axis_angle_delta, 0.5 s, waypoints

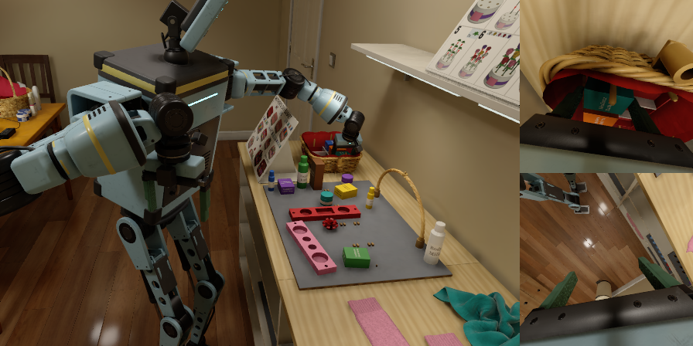R 297 -364 1140, 0 0 -100, 99 17 0, 110. L 393 703 880, -23 36 -91, -84 -54 0, 79. Base. Camera 746 -923 1576, -38 81 -44, 90 44 3

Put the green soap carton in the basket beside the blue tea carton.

right position: 0.0 0.0 0.0
left position: 0.0 -0.1 5.3; rotation: -0.05 -0.24 -0.97 0.5
base: 0.0 0.0 0.0
